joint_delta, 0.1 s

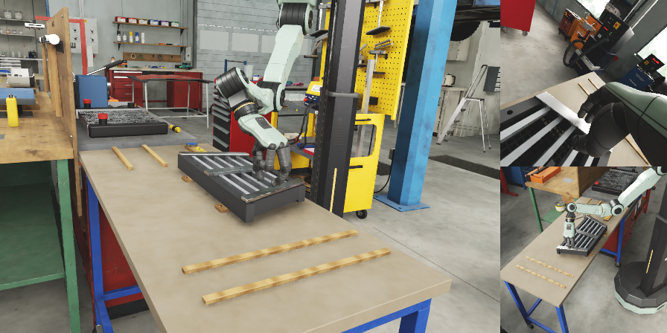R joints -72 42 65 35 -90 -63, 167 673 93, -1 1 -100, -77 64 2, 36, tips 20 28 149, 31 83 150, 8 84 149, -13 49 77. Torso joints 685. Base. Camera 206 1646 398, 1 -96 -28, -100 -3 5

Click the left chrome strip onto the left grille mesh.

R501499499492494497499t500501500i500500500m500500500r500499503 B500500500
